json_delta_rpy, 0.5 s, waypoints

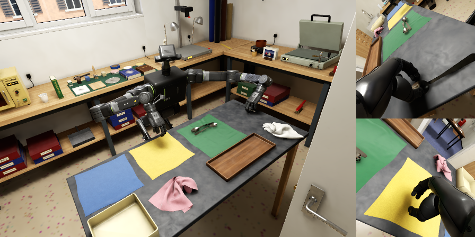R 411 -296 83, -9 0 -100, 100 0 -9, 26, tips 15 26 124, 23 67 125, 6 67 125, -10 40 66, -21 39 60. L 536 375 17, 0 0 -100, 3 100 0, 25, tips 15 -26 124, 24 -66 125, 7 -66 125, -10 -40 66, -21 -39 59. Base. Camera 1325 -757 823, -71 46 -54, 58 81 -8

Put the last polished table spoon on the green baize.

{"right": {"rotation": {"roll": 0.1, "pitch": 0.0, "yaw": 0.0}, "index": {"index_x": 0.5, "index_y": 0.4, "index_z": -0.1}, "middle": {"middle_x": 0.0, "middle_y": 0.1, "middle_z": 0.0}, "ring": {"ring_x": 0.0, "ring_y": 0.0, "ring_z": 0.1}, "little": {"little_x": 0.5, "little_y": 0.2, "little_z": -0.7}}, "left": {"position": {"x": 0.0, "y": 0.0, "z": -0.6}, "rotation": {"roll": -0.1, "pitch": 0.0, "yaw": 0.0}, "grip": 0.11, "thumb": {"thumb_x": 0.1, "thumb_y": -8.2, "thumb_z": 0.0}, "index": {"index_x": 0.0, "index_y": 7.2, "index_z": 0.0}, "middle": {"middle_x": 0.0, "middle_y": 7.2, "middle_z": 0.0}, "ring": {"ring_x": -0.1, "ring_y": -0.2, "ring_z": -0.5}, "little": {"little_x": -0.5, "little_y": -0.1, "little_z": 0.2}}, "base": {"forward": -0.1, "left": 0.1, "turn_left": 0.0}}
